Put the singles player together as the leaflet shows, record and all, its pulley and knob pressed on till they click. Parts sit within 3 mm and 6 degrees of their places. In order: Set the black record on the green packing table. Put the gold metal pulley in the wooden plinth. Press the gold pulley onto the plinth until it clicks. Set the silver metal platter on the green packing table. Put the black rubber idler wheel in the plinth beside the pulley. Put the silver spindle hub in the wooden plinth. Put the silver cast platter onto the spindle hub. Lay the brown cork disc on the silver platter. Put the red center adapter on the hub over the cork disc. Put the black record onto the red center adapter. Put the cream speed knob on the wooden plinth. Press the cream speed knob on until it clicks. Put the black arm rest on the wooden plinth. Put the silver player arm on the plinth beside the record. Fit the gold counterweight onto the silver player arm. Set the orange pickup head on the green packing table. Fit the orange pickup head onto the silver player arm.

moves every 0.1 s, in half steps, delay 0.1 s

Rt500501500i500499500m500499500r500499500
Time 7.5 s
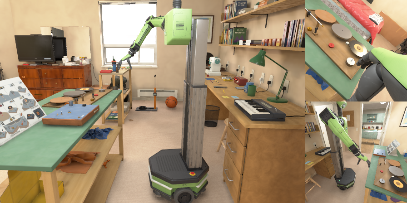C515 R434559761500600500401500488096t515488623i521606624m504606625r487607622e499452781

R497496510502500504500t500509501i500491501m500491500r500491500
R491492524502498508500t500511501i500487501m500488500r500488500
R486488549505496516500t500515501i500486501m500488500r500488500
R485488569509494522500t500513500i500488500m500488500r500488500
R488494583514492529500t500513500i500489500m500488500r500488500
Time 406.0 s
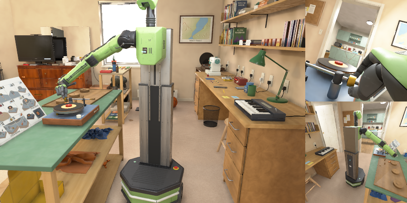C515 R348591603535572440496437423014t515527624i515567625m507545563r490543556e385530662

Ri500503500m500499506r500498506
Ri500502500r500497507
Rt500499500m500500506r500498506
Rm500500506r500499504
R500494502500498500500r500500503
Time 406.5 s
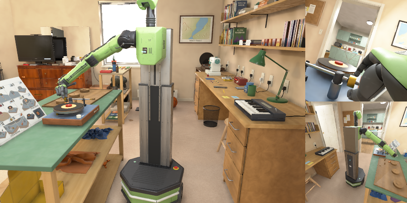C515 R349591603535572440496437423021t515522624i515571625m507544569r490540563e385530662

R498484506500496500500
R496480506500494500500
R496482506500496500500
R498488504
hold
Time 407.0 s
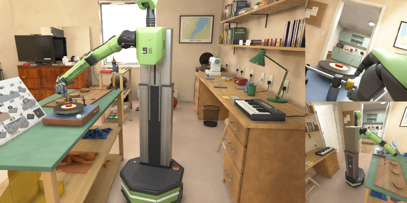C515 R348588604537572441498437423021t515522624i515572625m507544574r490540566e384528661

hold
R500500500500498498500m500500501
hold
R500500500500500500500
hold
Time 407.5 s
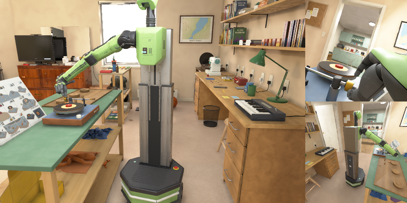C515 R348588604538571441498437422021t515522624i515572625m507543574r490540566e383529661

R500490502500498500500
R496476506500494500500
R494466508500490500500
R496462506500488500500
R500460496498486504500
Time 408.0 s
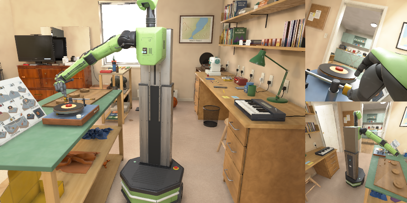C515 R347583605540571442502437423021t515522624i515572625m507543574r490540566e382526660

R505456482497480510500
R512450469495472516500t500493500i500507500
R518446459493466522500
R522450453491466524500
R521458447491472522500t500498500
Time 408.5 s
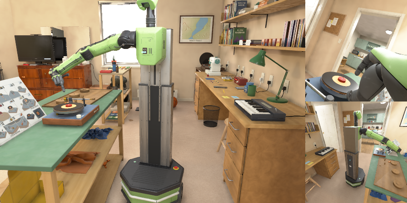C515 R349572600544574449525436428028t515517624i515577625m507543574r490540566e377517657

R513474437491484522500
R504492426493498524500
R490508416495514526500
R473520409495528526500
R459528408495542526500
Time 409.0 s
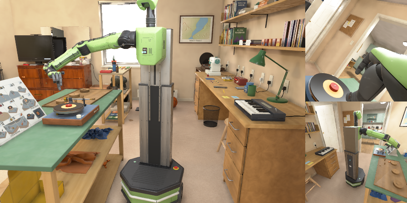C515 R350567583532580449545439435031t515515624i515578625m507544574r490540566e374508653

R447530411497550524500
R442524417499554522500
R440518423499554522500
R443510433499554520500
R443504441501556518500
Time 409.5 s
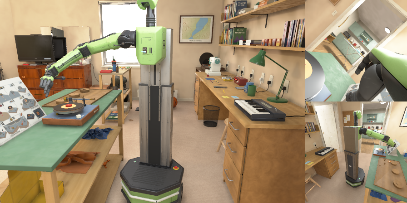C515 R337573561492581442527446420031t515515624i515578625m507544574r490540566e375513653

R448500453503556516500
R452494462503556514500
R457488472503556512500
R463484484505556510500
R472482495506554508500
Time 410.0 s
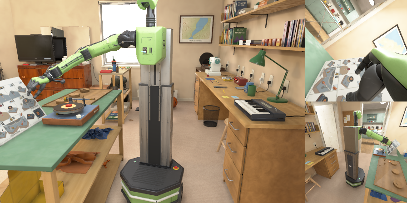C515 R323572550456579457493450414031t515515624i515578625m507544574r490540566e377520651

R480480503506554506500
R489476513506554504500
R497474520506552502500
R507474528508552500500
R516472535510552497500
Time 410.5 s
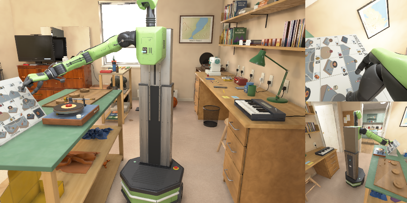C515 R318566553440579488456454423031t515515624i515579625m507544575r490540566e378527648

R526472543510552495500
R537472548510550493500
R538476548512546491500
R534480546513542489500
R522490537515536487500
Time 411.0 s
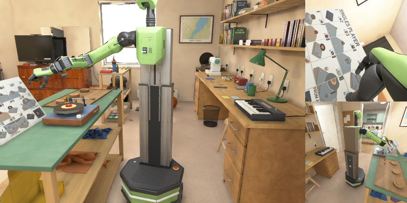C515 R325560565446582520424463446031t515515624i515579625m507544575r490540566e380533642

R507500522515526483500
R488514505517516481500
R473528489519504479500
R467536480517496477500
R471538473515492479500
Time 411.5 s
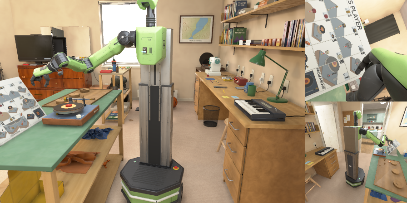C515 R326562569464584541411483458031t515515624i515579625m507544575r490540566e383540630

R479532473511492483500
R487522479507492490500
R493514486504494494500
hold
hold
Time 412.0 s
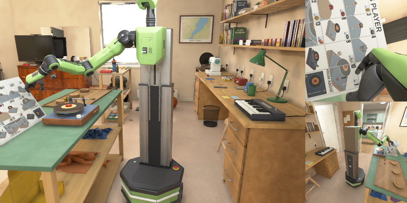C515 R321569564473584547412499452031t515515624i515579625m507544575r490540566e386543619

hold
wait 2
R498500500
hold
hold
R500498500
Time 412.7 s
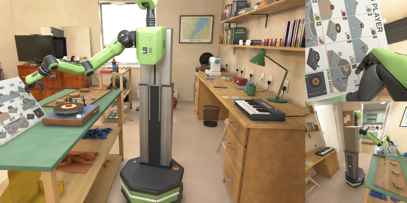C515 R321569564473584547413499452031t515515624i515579625m507544575r490540566e386543619

hold
B499500500
B493500499
B482500496
B469500490
B456501481
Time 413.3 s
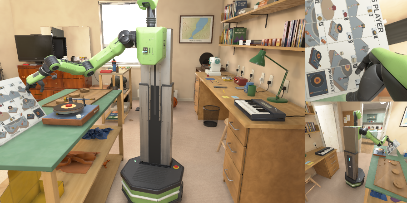C515 R323570565473584547413499451031t515515624i515579625m507544575r490540566e387543620

B446502478
R500498508 B439502478
B435503479
B434503479
B436503482
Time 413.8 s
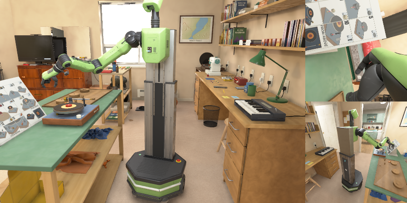C515 R327569605475584548410499456031t515515624i515579625m507544575r490540566e394543653

R502500498 B441503486
B448503488
B459502492
B471502496
B485502499
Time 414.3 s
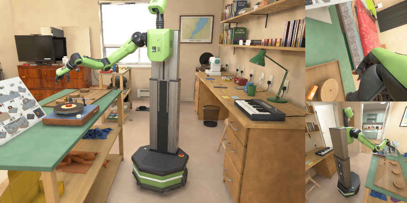C515 R334569640478584549408499460031t515515624i515579625m507544575r490540566e403543686

hold
hold
hold
hold
hold
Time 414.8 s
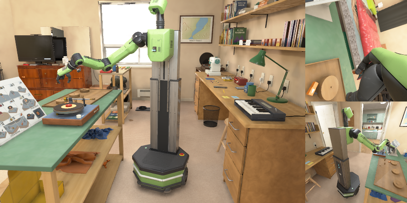C515 R334569641478584549408499460031t515515624i515579625m507544575r490540566e405543690

hold
hold
B500500500
hold
R500504500
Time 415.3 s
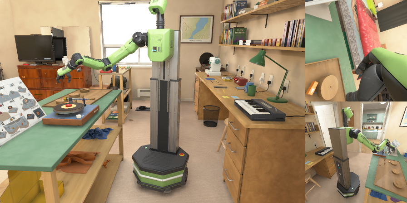C515 R334569641478584549408499460031t515515624i515579625m507544575r490540566e404543690

R500506500e500506500
hold
hold
hold
hold
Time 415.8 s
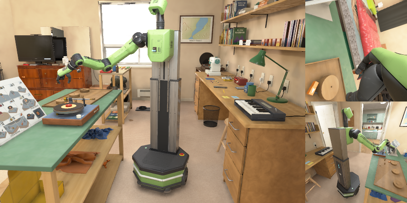C515 R334570641478584549408499460031t515515624i515579625m507544575r490540566e405543690

hold
R500518500500496500500
R500538500502492500500
R502562502502488500500
R502576504500484502500
R504584506500484500500
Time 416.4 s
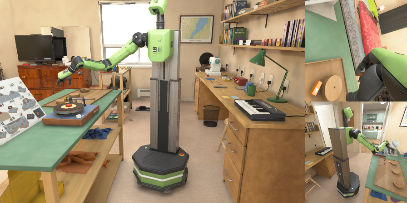C515 R334577641475584549410499456031t515515624i515579625m507544575r490540566e406546692

R506582508500484500500
R508572508500486500500
R508558508500488500500
R506540504500492500500
R506526504500494500500
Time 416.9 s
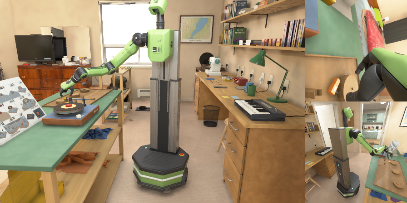C515 R335596643469584545417500444031t515515624i515579625m507544575r490540566e411551697

R504514502
hold
hold
hold
hold
R498512502498500498500
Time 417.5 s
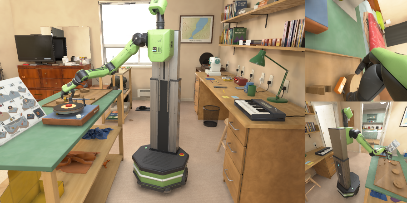C515 R336600644468584544419500442031t515515624i515579625m507544575r490540566e412552699

R494526504
R492534506498500498500
R494532508496500498500
R496530508
R496526506498500498500
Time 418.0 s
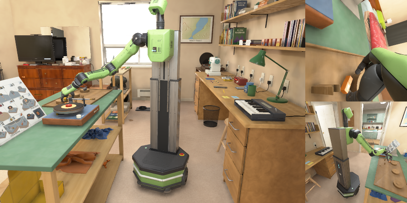C515 R335607645470585542419500442031t515515624i515579625m507544575r490540566e413553698

R496520504
R498516502
R500508502
R500502502500500500500
hold
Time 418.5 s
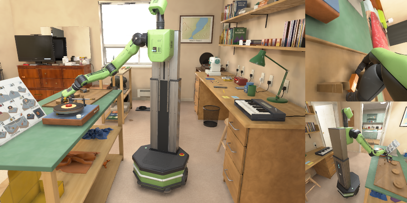C515 R334611646471586542419500442031t515515624i515579625m507544575r490540566e413554697

R500500500t500505500i500496500
Rt500506500i500495500
hold
Rt500504500i500496500
Rt500504500i500496500
Rt500499500i499500500
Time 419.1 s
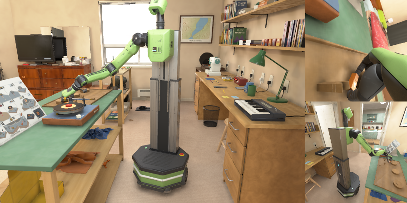C515 R334611646471586542419500442023t515520624i515574625m507544575r490540566e413554697

Rt500506499i500494499m500500499r500500499
Rt501514497i501487497m500500497r500500497
Rt501519496i502482496
Rm500500497r500500497
Rt501519496i502482496m500500497r500500497
